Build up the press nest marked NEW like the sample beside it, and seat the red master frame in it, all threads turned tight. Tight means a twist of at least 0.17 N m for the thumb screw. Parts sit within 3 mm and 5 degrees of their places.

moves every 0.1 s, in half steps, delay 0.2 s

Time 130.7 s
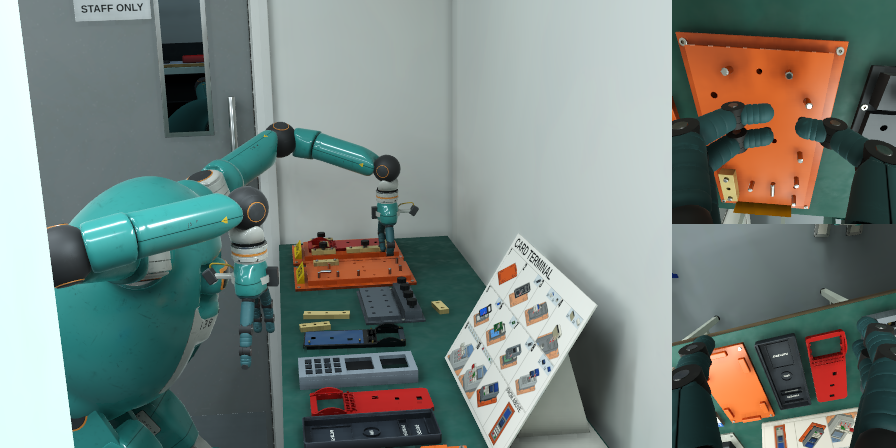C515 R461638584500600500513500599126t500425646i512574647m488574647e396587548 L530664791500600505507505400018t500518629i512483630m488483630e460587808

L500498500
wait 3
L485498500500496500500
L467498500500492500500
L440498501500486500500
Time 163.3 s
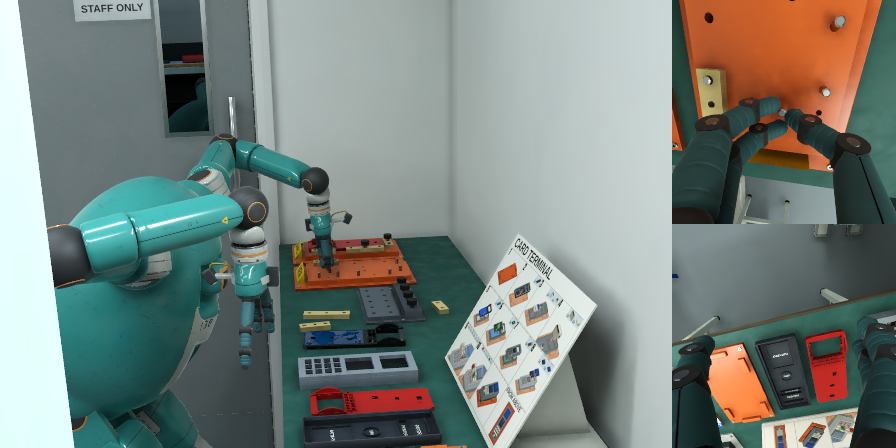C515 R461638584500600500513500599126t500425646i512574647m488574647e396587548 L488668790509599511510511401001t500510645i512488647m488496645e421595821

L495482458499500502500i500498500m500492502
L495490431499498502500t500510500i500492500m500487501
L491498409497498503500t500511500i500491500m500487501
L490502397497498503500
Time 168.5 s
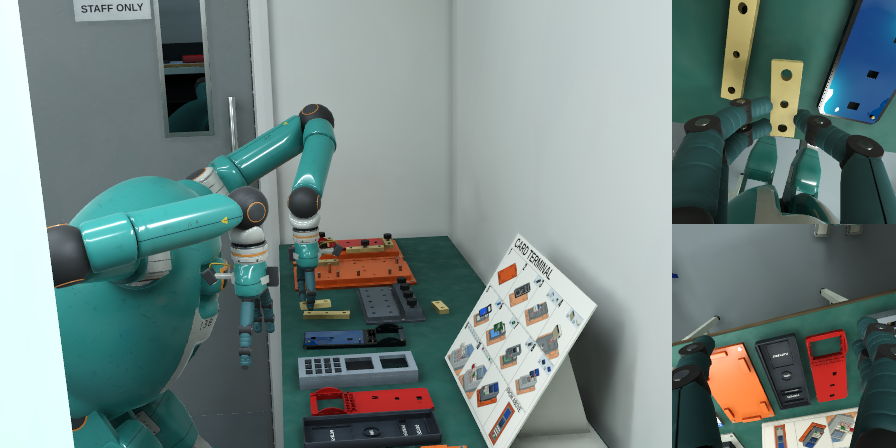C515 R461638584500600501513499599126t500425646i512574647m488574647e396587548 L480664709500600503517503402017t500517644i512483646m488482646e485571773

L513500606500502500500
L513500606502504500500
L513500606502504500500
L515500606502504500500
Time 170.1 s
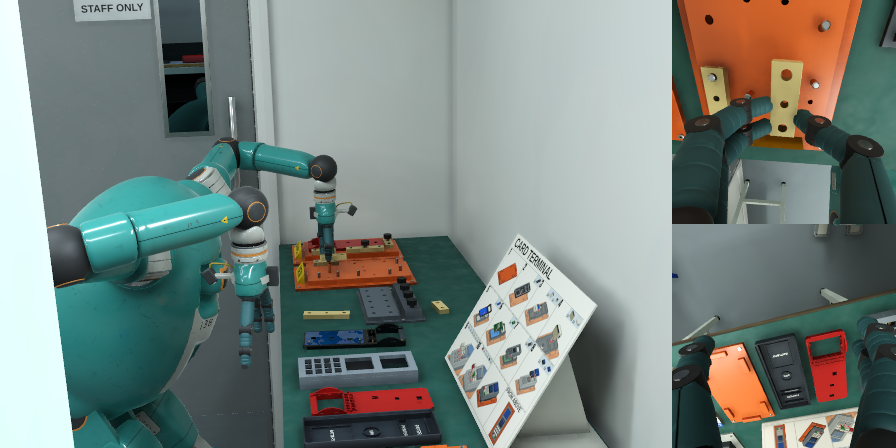C515 R461638584500600500513500599126t500425646i512574647m488574647e396587548 L489663790500600503507503400017t500517644i512483646m488482646e423598821

hold
hold
L501506496500500502500
L500512492
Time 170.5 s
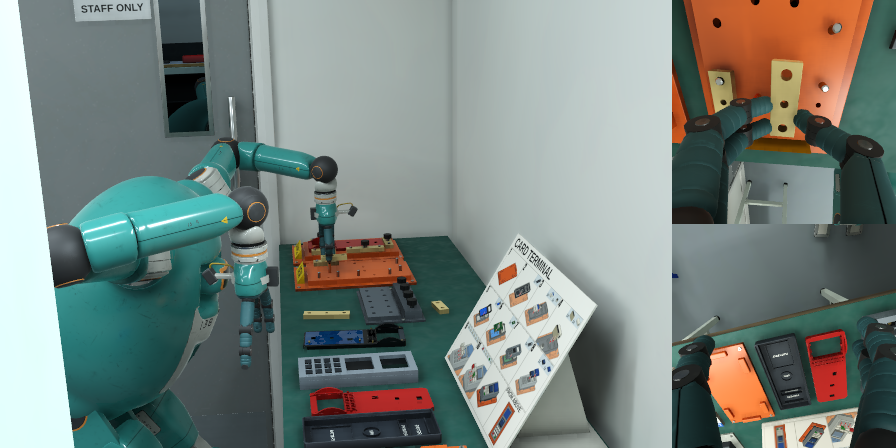C515 R461638584500600500513500599126t500425646i512574647m488574647e396587548 L490663791501600504508504400017t500517644i512483646m488482646e422598821

L500516494500500502500
L500516498
L500518500
L500522500
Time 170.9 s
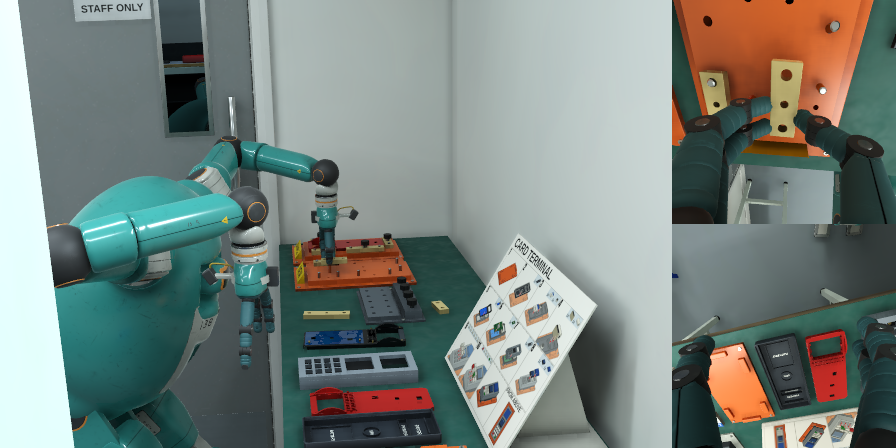C515 R461638584500600500513500599126t500425646i512574647m488574647e396587548 L490666790499600504507504400017t500517644i512483646m488482646e424597821

L500524500
L498528500
L498532500t500468482i500527488
L498534500
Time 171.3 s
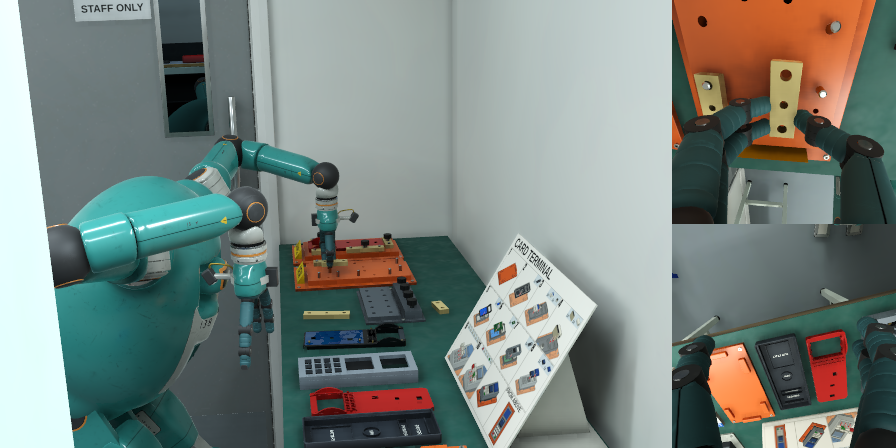C515 R461638584500600500513499599126t500425646i512574647m488574647e396587548 L490667790500600504507504400017t500516644i512482646m488482646e425596821

L500528498
hold
hold
L498514500
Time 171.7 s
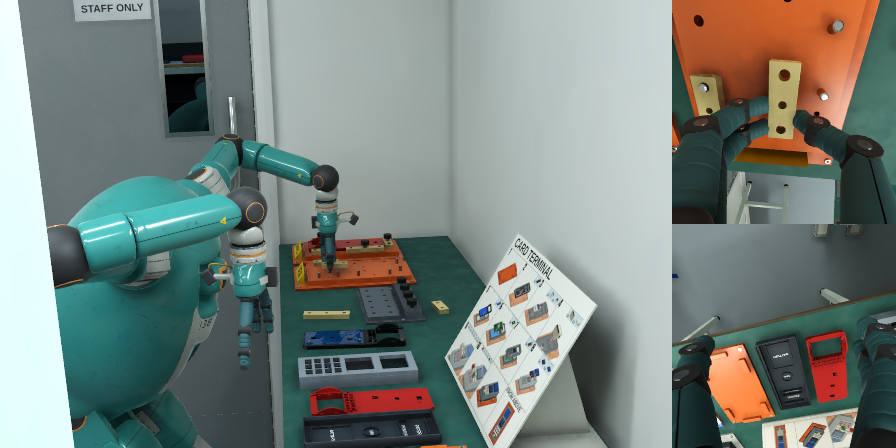C515 R461638584500600501513499599126t500425646i512574647m488574647e396587548 L490669790500600505507505400017t500515643i512481646m488481645e426596821

L500502500
L500492500
L499482496
L491484482
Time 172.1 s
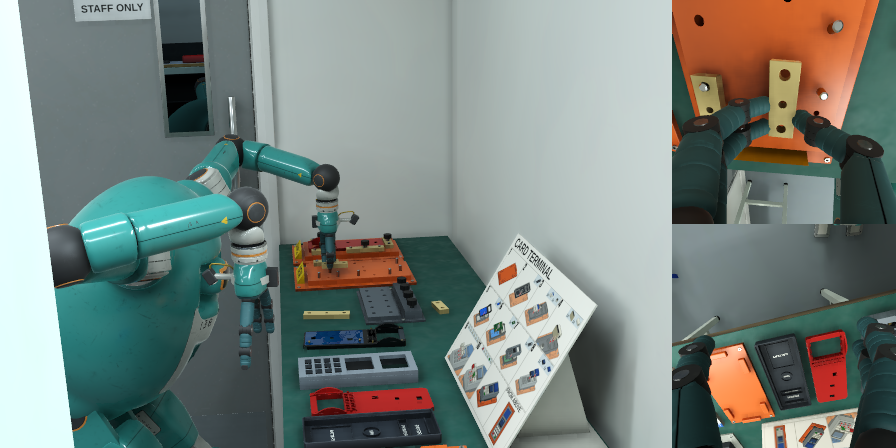C515 R461638584500600500513500599126t500425646i512574647m488574647e396587548 L490668790499600504507504400017t500516643i512481646m488481646e425596821

L485494467
L481500459
L482502461
L488502476498500500500
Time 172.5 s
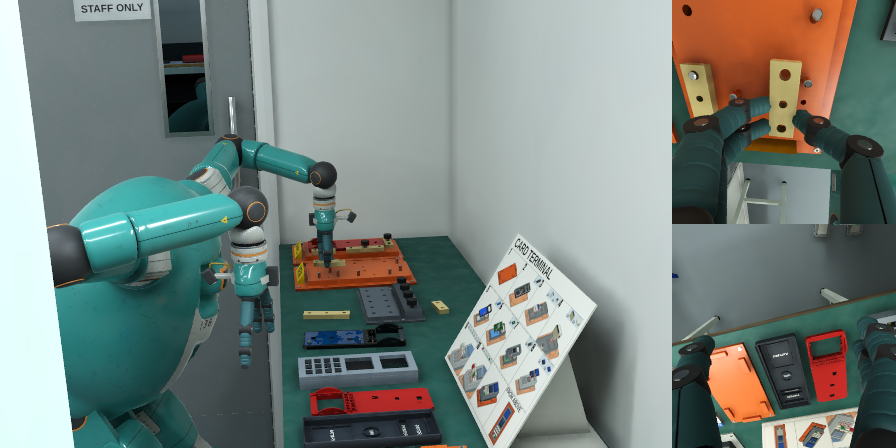C515 R461638584500600500513500599126t500425646i512574647m488574647e396587548 L488666785499600504508504400017t500516643i512482646m488481646e425596821

L496500493
hold
hold
L500504498502498500500
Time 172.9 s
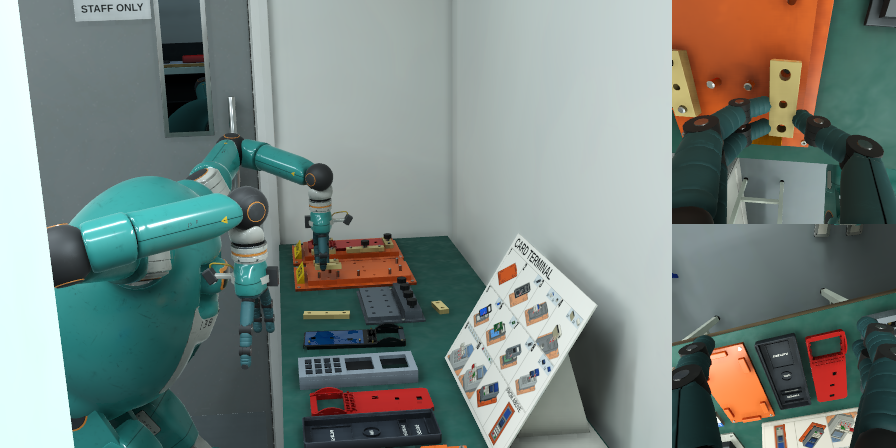C515 R461638584500600500513500599126t500425646i512574647m488574647e396587548 L486666781499600503507504400017t500516643i512482646m488481646e426595821

L499508496504496499500
L499510496504498499500
L500508498
L500508500
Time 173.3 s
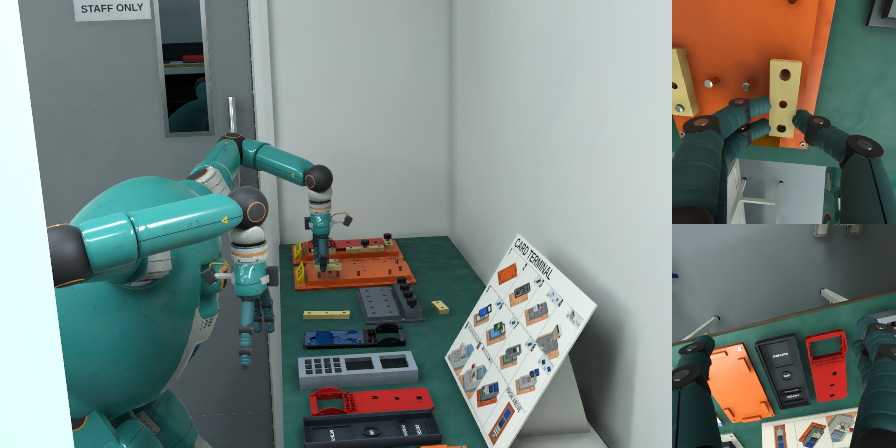C515 R461638584500600500513500599126t500425646i512574647m488574647e396587548 L486667781500600505509505401017t500516643i512482646m488481646e427595821

L500508500
L500508500
L500510500
L500512500
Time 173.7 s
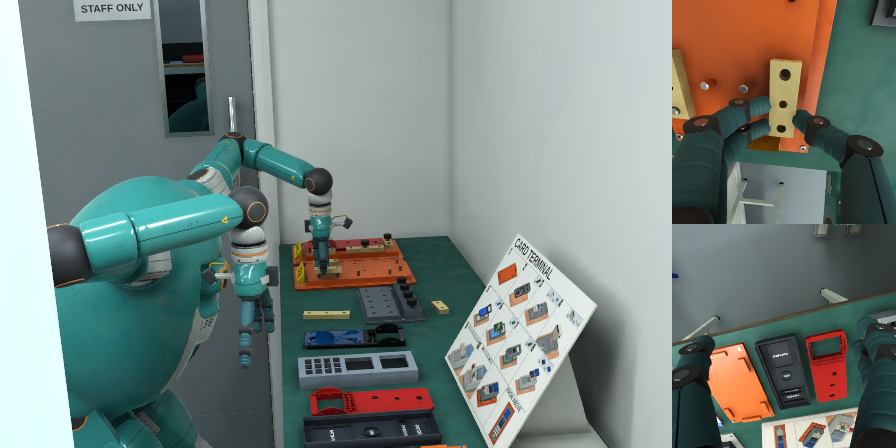C515 R461638584500600500513500599126t500425646i512574647m488574647e396587548 L486669781500600506509506401017t500516643i512482646m488481646e427594821

L500512500
L500514500
L500512500
L498508500
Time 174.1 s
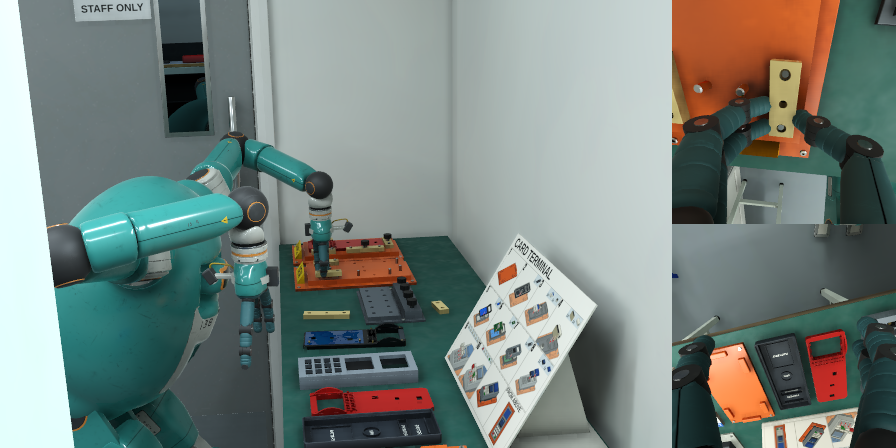C515 R461638584500600500513500599126t500425646i512574647m488574647e396587548 L486671781500600506509506401017t500516643i512482646m488481646e428594820

hold
hold
L500502500t500483493i500515495m500514495
Lt500501500i500501500m500501500
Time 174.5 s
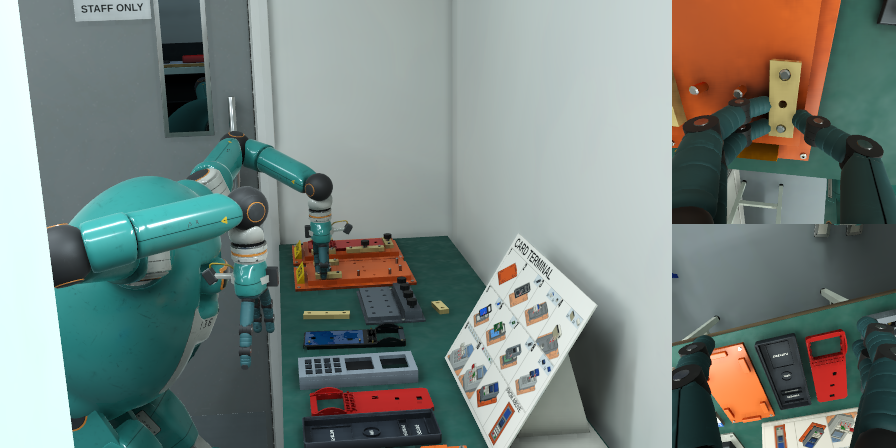C515 R461638584500600500513500599126t500425646i512574647m488574647e396587548 L486672781500600506509506401017t500516643i512481646m488481646e428594820

L500500498t500502500i500499500m500499500
L500496498t500503500i500498500m500498500
L500482498e496508501
L501468496
